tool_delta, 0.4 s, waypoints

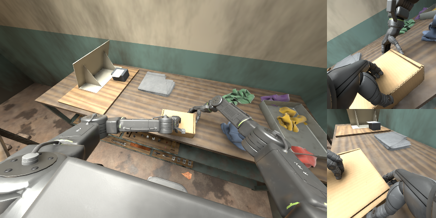R 196 630 406, -40 81 -42, -41 26 88, 81, tips 13 -8 103, 18 90 104, 4 89 105, -11 90 103, -24 88 86. L 89 602 322, 24 97 -4, -29 3 -96, 54, tips 13 -6 105, 18 -73 105, 3 -72 105, -10 -74 102, -23 -75 91. Base. Head 15 53. Camera 1489, 0 80 61, 100 0 0

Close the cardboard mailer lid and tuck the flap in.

R505484458500500500500t501500501i500500500m500500500r500500500l500500500 L497502456498501499503t500500500i500501500m500496501r499502501 B500500500 E499500
